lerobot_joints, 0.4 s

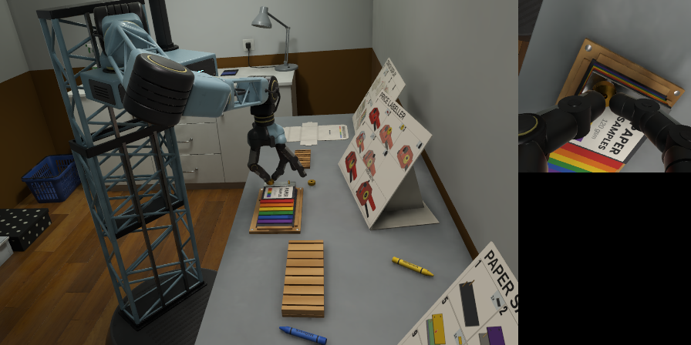R joints 27 95 62 138 -115 75 52, 369 228 76, 0 1 -100, 46 89 1, 3, tips 0 -11 174, 30 94 177, 0 15 177, -30 99 175. Torso joints 757. Camera 1269 -626 704, -67 60 -44, 70 71 -9
{"j1.pos": 26.9, "j2.pos": 94.9, "j3.pos": 62.4, "j4.pos": 137.6, "j5.pos": -114.5, "j6.pos": 75.5, "j7.pos": 52.2, "grip.pos": 2, "thumb_x.pos": 0.0, "thumb_y.pos": -11.5, "thumb_z.pos": 174.1, "index_x.pos": 30.3, "index_y.pos": 94.4, "index_z.pos": 176.6, "middle_x.pos": 0.0, "middle_y.pos": 14.5, "middle_z.pos": 176.8, "ring_x.pos": -30.3, "ring_y.pos": 99.5, "ring_z.pos": 174.7, "t1.pos": 756.9}

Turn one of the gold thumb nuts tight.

{"j1.pos": 28.2, "j2.pos": 98.7, "j3.pos": 62.4, "j4.pos": 136.7, "j5.pos": -116.4, "j6.pos": 77.8, "j7.pos": 65.5, "grip.pos": 0, "thumb_x.pos": 0.0, "thumb_y.pos": -2.3, "thumb_z.pos": 171.3, "index_x.pos": 30.3, "index_y.pos": 94.3, "index_z.pos": 176.6, "middle_x.pos": 0.0, "middle_y.pos": -4.6, "middle_z.pos": 169.8, "ring_x.pos": -30.3, "ring_y.pos": 99.1, "ring_z.pos": 174.9, "t1.pos": 755.2}
